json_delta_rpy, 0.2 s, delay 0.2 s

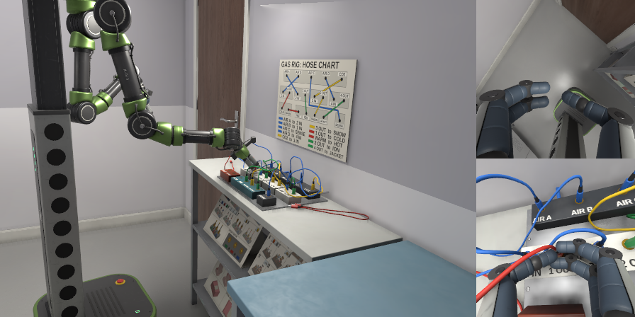R 647 -289 904, 69 -3 -72, -17 -98 -13, 0, tips 0 -6 127, 12 9 130, -12 -2 127. L 358 342 1057, 11 33 -94, 48 -84 -24, 16, tips 0 17 130, 12 -16 131, -12 -16 130. Base. Camera -283 -1559 1334, 54 81 -24, 84 -54 3

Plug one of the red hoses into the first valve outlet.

{"right": {"position": {"x": 0.4, "y": 0.6, "z": 2.3}, "grip": 0.05, "thumb": {"thumb_x": 0.0, "thumb_y": -19.0, "thumb_z": 9.0}, "index": {"index_x": 0.0, "index_y": 15.7, "index_z": 5.6}, "middle": {"middle_x": 0.0, "middle_y": 16.6, "middle_z": 5.2}}, "left": {"position": {"x": 0.2, "y": -0.6, "z": 0.1}}}
